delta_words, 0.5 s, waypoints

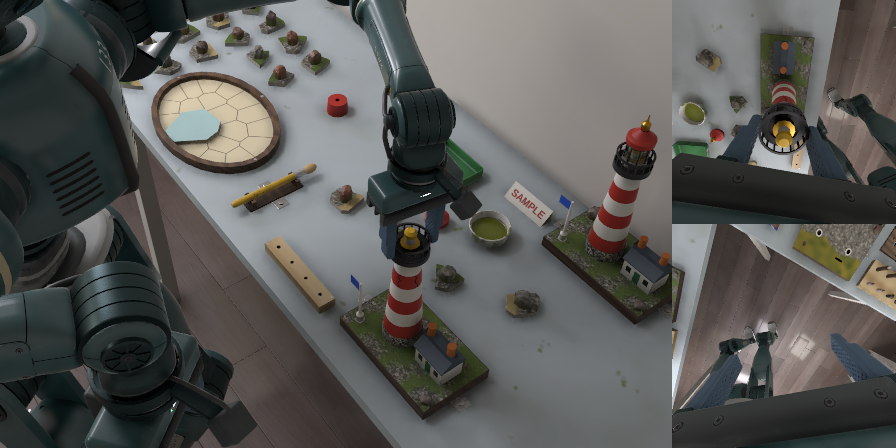R -151 674 345, 0 100 0, -26 0 -97, 110. L 93 824 735, 0 100 0, -90 0 -44, 55. Base. Camera 1850, 0 73 68, 100 1 0

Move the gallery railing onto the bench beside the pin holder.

L left 1 up 46 away 2 close 4 B500500500
